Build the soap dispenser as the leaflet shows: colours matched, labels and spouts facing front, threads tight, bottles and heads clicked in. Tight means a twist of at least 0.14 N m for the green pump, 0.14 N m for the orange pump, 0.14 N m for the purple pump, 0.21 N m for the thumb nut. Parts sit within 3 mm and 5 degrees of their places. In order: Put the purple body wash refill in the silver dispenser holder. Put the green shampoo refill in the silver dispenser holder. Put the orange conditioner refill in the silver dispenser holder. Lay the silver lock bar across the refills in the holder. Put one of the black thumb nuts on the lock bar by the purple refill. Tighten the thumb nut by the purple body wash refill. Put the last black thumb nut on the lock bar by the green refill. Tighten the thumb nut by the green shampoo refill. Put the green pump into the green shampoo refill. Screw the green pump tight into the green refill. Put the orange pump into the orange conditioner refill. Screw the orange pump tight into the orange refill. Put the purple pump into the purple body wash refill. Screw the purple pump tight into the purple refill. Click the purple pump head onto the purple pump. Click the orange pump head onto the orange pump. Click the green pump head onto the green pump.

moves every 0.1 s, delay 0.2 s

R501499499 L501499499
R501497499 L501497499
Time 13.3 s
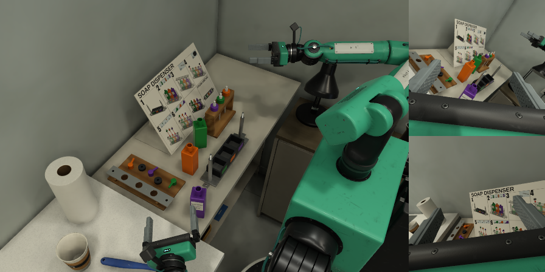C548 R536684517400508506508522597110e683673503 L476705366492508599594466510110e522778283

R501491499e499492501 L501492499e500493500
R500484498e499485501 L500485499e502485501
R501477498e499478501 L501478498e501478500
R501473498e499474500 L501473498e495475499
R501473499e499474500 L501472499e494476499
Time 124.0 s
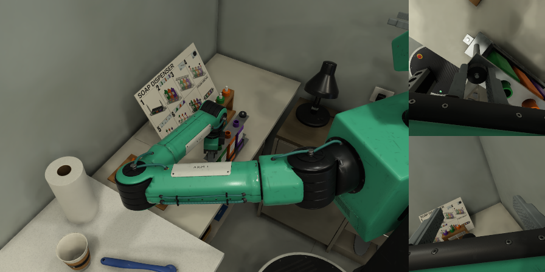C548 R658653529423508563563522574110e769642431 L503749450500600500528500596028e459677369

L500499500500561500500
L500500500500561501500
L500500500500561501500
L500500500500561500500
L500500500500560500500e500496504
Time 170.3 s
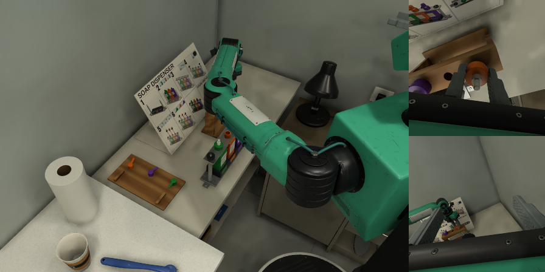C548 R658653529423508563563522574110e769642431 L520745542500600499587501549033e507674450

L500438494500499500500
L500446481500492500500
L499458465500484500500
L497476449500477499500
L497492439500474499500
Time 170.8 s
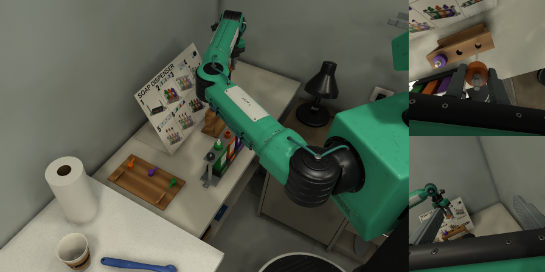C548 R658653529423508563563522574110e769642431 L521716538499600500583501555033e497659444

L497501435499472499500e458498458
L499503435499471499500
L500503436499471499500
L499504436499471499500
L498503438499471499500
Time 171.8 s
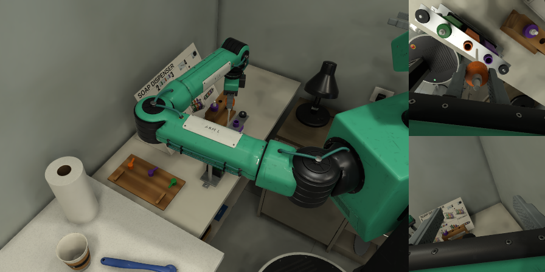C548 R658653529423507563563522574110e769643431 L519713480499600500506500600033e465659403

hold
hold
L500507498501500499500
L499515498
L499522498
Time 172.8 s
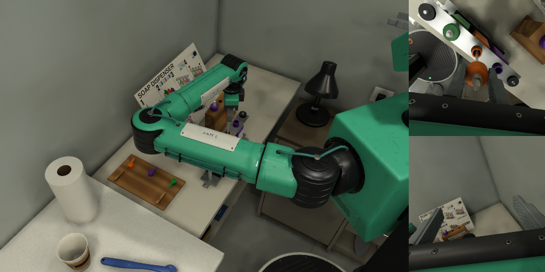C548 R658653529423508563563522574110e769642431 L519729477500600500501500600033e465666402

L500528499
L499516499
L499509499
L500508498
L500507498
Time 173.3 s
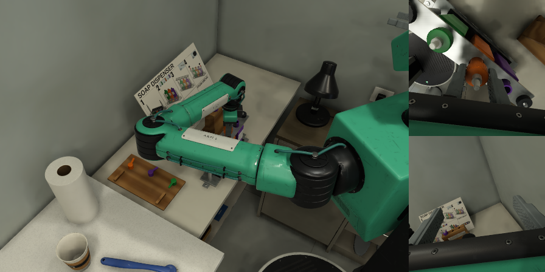C548 R658653529423508563563522574110e769642431 L519744477500600500502500600033e465673403

L500506499
L500504499
hold
hold
hold
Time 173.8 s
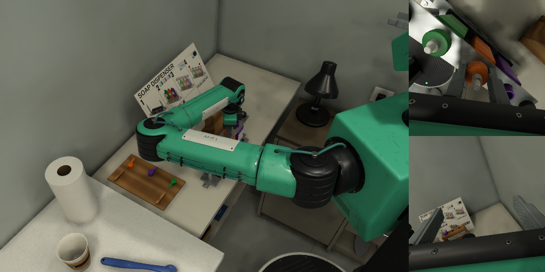C548 R658653529423508563563522574110e769642431 L519747477500600500501500600033e466674403

L500502499500524500500
L500502498500548500500e500494502
L500502498500559500500
L500503498500560500500
L500503498500560500500
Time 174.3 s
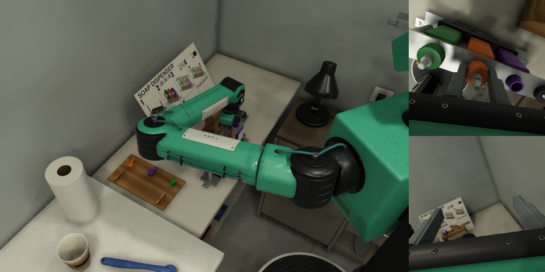C548 R658653529423508563563522574110e769642431 L519747477500600500552500585033e466672404

L500503498500560500500e500495502
L500503498500560500500
L500503498500561500500
L500503498500560500500
L499503498500560500500e501496503
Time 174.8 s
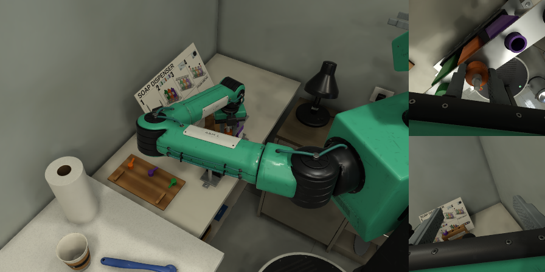C548 R658653529423508563563522574110e769643431 L519747477500600499600500495033e466670404

L499503498500561501500
L499503498500561501500
L499503498500560500500e501495503
L499503498500558500500
L499503498500545501500
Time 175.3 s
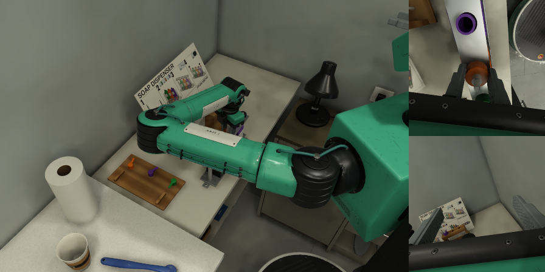C548 R658653529423508563563522574110e769643431 L519747477500600499543499410033e466667405

L499503498500530501500
L499503498500522500500
L499503498500520500500
L499503498500520500500
L499503498500520500500
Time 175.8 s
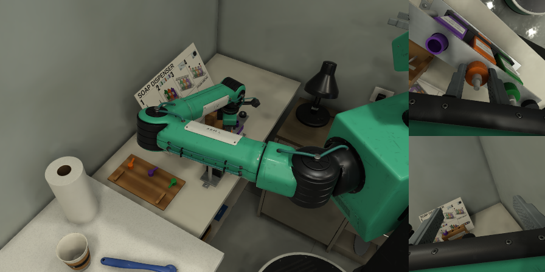C548 R658653529423508563563522574110e769643431 L519747477499600499487499401033e466666406

L499503498500520500500
L499503498500521500500
L499503498500521500500
L499503498500520500500e502497504
L499503498500520500500
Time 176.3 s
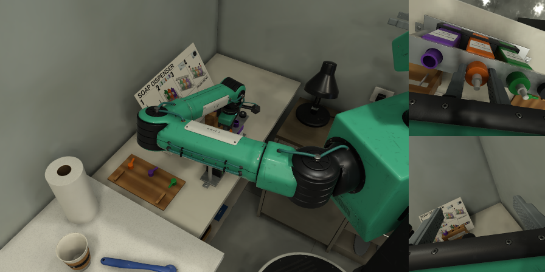C548 R658653529423508563563522574110e769643431 L519748477499600499453499412033e466666406

L499503498500523501500
L499503499500536501500
L499503499500550500500
L499503499500558500500
L499503499500560501500e500496501
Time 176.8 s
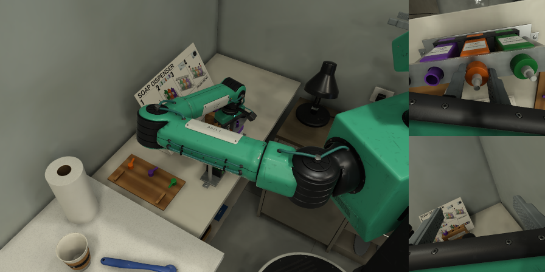C548 R658653529423508563563522574110e769643431 L519748477499600500413499451033e466664406

L499503499500560501500
L499503499500556501500
L499503499500536500500
L499503499500515500500
hold
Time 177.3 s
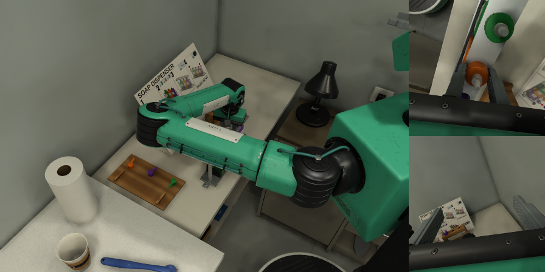C548 R658653529423508563563522574110e769642431 L519748477500600500409500541033e466663406

hold
L499500499
hold
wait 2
L500499499
hold
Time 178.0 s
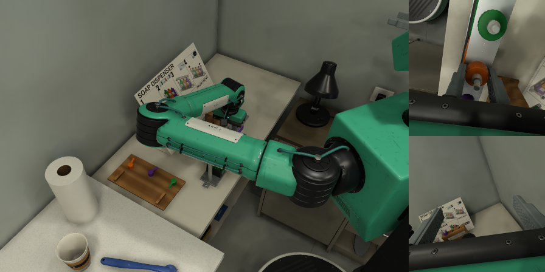C548 R658653529423508563563522574110e769642431 L519748477500600500410500544033e466663406

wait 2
L500499499500496500510
L499501499500476500500
L499502498500454500500
L499502498500442500500
L500500498500440500500e501502502
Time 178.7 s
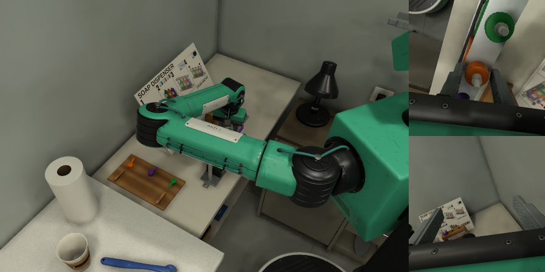C548 R658653529423508563563522574110e769642431 L519748477500600500401500512043e466664406

L500499499500439500500
L500499499501439500500
L500500498501439500500
L499499498500440500500
L500499499500440499500e501504501
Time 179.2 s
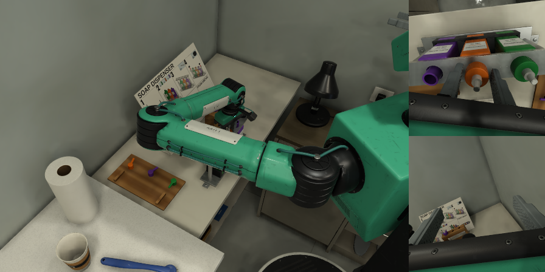C548 R658653529423508563563522574110e769642431 L519748477499600500443499418043e466666406

L500500499500442500500
L500499499500456500500
L500499499500471500500
L500499499501478500500
L500500498501480500500
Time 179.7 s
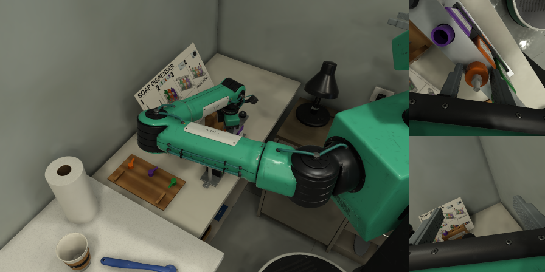C548 R658653529423508563563522574110e769642431 L519748477499600499526499403043e466668405

L499500498500480500500
L499499499500477500500e500498501
L500499499500464500500
L500499499500450500500
L500499498500442500500
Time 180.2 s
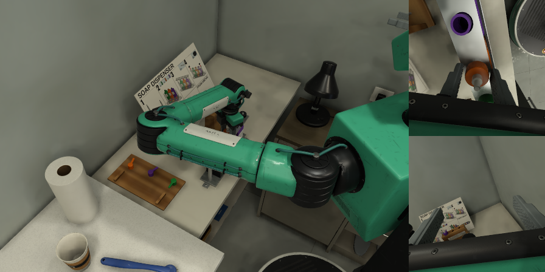C548 R658653529423508563563522574110e769642431 L519748477499600499566500425043e466669405

L500499499501442500500e500504499
L500499499501455500500
L500499499500470500500
L500499499500479500500
L500499499500480500500
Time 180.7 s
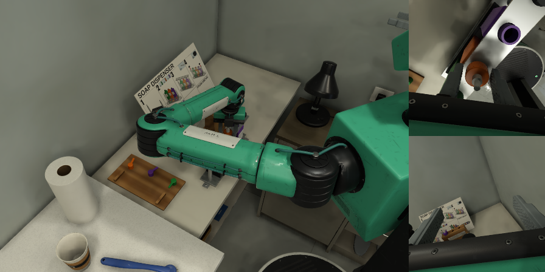C548 R658653529423508563563522574110e769642431 L519748477500600499600500501043e466671404

L499499498500480500500
L499500498501478500500
L500500499501464500500e500502500
L500499499500449500500
L500499499500441499500
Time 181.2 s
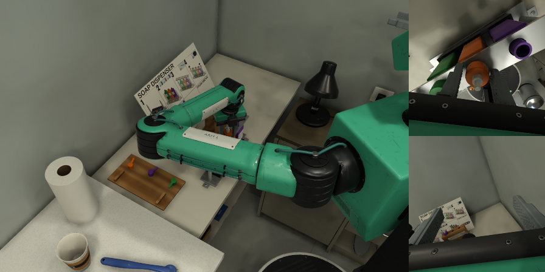C548 R658653529423508563563522574110e769642431 L519748477500600500590500544043e466672404

L500499499500440500500e500504499
L499499498500440500500
L499499499500440500500
L500500499500439500500
L500499499500447500460e501504501
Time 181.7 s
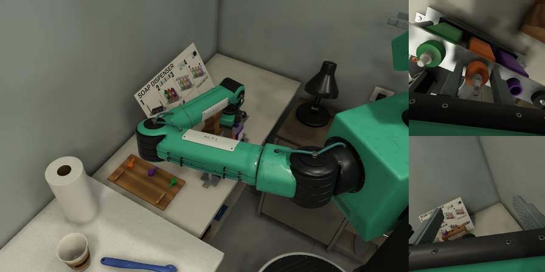C548 R658653529423508563563522574110e769642431 L519748477500600500504500600043e466675403

L500499499501488500460
L499500498500532500460
L500500499500556500500
L500500499500561500500e500493503
L500500498500561500500
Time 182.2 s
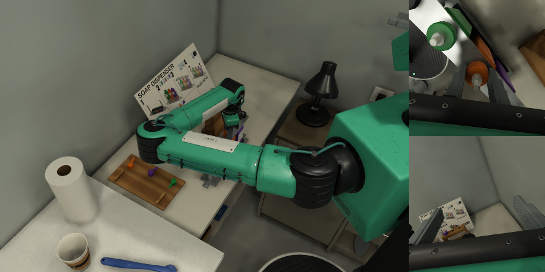C548 R658653529423508563563522574110e769642431 L519748477500600500504500600032e466675403

L500500498500560500500
L499500498500561500500
L499500498500561500500e502494505
L499500498500560500500
L499500498500560501500
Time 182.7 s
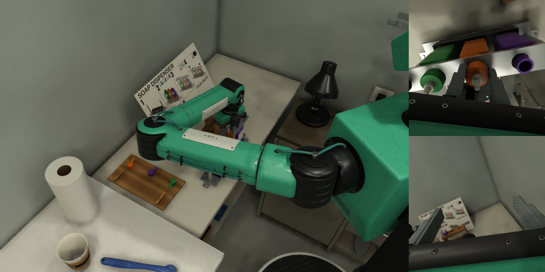C548 R658653529423508563563522574110e769642431 L519748477500600499591500542032e466672404

L499500498500561501500
L499500498500561500500e501493504
L499500498500560500500
L499500498500560501500
L499500498500561501500
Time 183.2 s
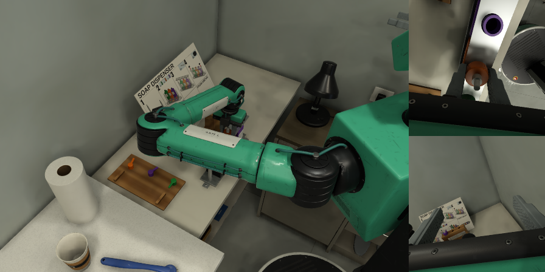C548 R658653529423507563563522574110e769643431 L519748477500600499579499439032e466669405

L499500498500561500500
L499500498500560500500e501494503
L499500498500558501500
L499500498500545501500
L499500498500530500500
